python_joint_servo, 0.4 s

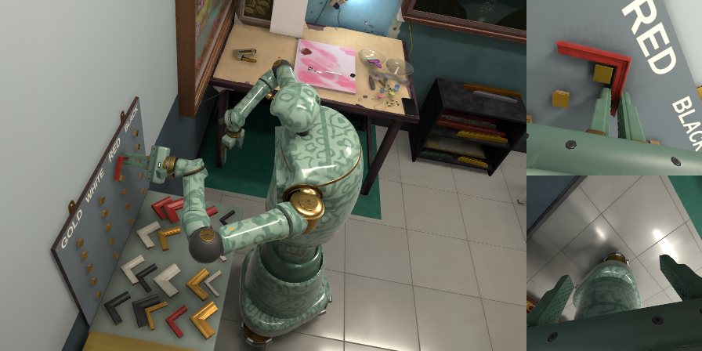R joints 29 83 -59 126 79 -74 103, 300 -378 -8, 0 1 -100, -56 -83 0, 110. L joints 105 34 -97 118 27 -89 -13, 626 83 393, 99 -14 0, -10 -70 70, 10. Torso joints 279. Base. Camera 322 1000 1389, -9 -67 -74, -99 0 12
right.servo_j([0.500, 1.455, -1.031, 2.202, 1.384, -1.291, 1.795])
right.gripper.move(0.110)
left.servo_j([1.838, 0.599, -1.691, 2.051, 0.472, -1.555, -0.235])
left.gripper.move(0.010)
torso.move(0.279)
base.move(0.000, 0.000, 0.000)

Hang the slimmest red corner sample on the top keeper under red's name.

right.servo_j([0.501, 1.453, -1.030, 2.199, 1.386, -1.293, 1.794])
left.servo_j([1.821, 0.588, -1.700, 2.018, 0.441, -1.526, -0.236])
left.gripper.move(0.000)
